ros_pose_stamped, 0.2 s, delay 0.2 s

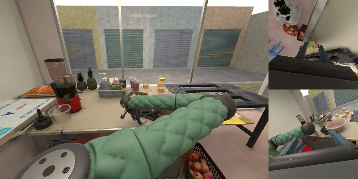R 702 -76 1217, -9 99 -7, 97 7 -21, 110. L 567 590 844, 43 -19 -88, 40 92 0, 40. Camera 121 73 1393, 56 73 -38, 79 -61 -1
right_pose: {position: {x: 0.7018, y: -0.0764, z: 1.2172}, orientation: {x: -0.549, y: -0.482, z: -0.405, w: 0.549}}
right_gripper: {position: 0.1100}
left_pose: {position: {x: 0.5666, y: 0.5896, z: 0.8440}, orientation: {x: 0.200, y: 0.950, z: -0.048, w: 0.236}}
left_gripper: {position: 0.0402}

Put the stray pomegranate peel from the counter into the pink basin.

right_pose: {position: {x: 0.7014, y: -0.0769, z: 1.2173}, orientation: {x: -0.549, y: -0.483, z: -0.405, w: 0.549}}
left_pose: {position: {x: 0.5666, y: 0.5888, z: 0.8700}, orientation: {x: 0.200, y: 0.950, z: -0.048, w: 0.236}}
left_gripper: {position: 0.0377}
